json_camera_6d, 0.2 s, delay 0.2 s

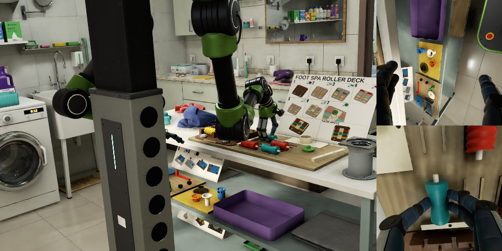R 345 47 1718, 6 97 24, -76 20 -62, 23, tips 0 -20 146, 12 19 147, -12 19 147. L -81 115 1684, 46 71 53, -61 69 -40, 126, tips 0 75 145, 12 -74 147, -12 -74 147. Base. Camera 509, -7 -97 -24
{"right": {"position": [0.345, 0.047, 1.718], "rotation": [0.652, 0.139, -0.746, -0.756, 0.201, -0.623], "gripper": 0.023, "thumb": [0.000, -0.020, 0.146], "index": [0.012, 0.019, 0.147], "middle": [-0.012, 0.019, 0.147]}, "left": {"position": [-0.081, 0.115, 1.684], "rotation": [0.649, 0.136, -0.748, -0.605, 0.688, -0.401], "gripper": 0.126, "thumb": [0.000, 0.075, 0.145], "index": [0.012, -0.074, 0.147], "middle": [-0.012, -0.074, 0.147]}, "base": [0.000, 0.000, 0.000]}

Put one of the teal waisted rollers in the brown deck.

{"right": {"position": [0.332, 0.004, 1.718], "rotation": [0.652, 0.139, -0.746, -0.756, 0.201, -0.623], "gripper": 0.006, "thumb": [0.000, -0.004, 0.139], "index": [0.012, 0.007, 0.142], "middle": [-0.012, 0.007, 0.142]}, "left": {"position": [-0.080, 0.115, 1.685], "rotation": [0.649, 0.136, -0.748, -0.605, 0.689, -0.400], "gripper": 0.126, "thumb": [0.000, 0.075, 0.145], "index": [0.012, -0.074, 0.147], "middle": [-0.012, -0.074, 0.147]}, "base": [0.000, 0.000, 0.000]}
